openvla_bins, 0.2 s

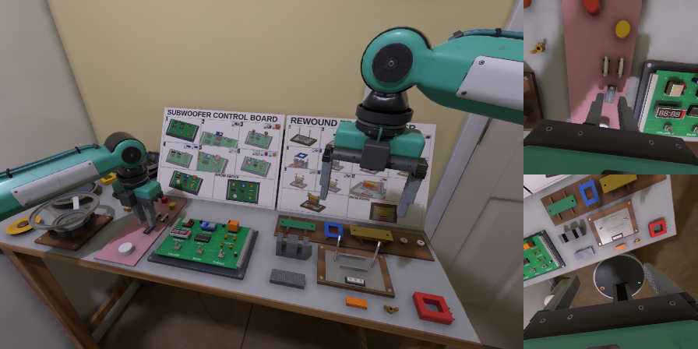R 165 41 399, 0 87 50, 92 19 -33, 110. L -312 124 655, 0 87 50, 95 15 -27, 25. Base. Camera 480, 0 -87 -50

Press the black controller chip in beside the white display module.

128 128 128 128 128 128 255 128 135 133 128 128 128 58 128 128 128
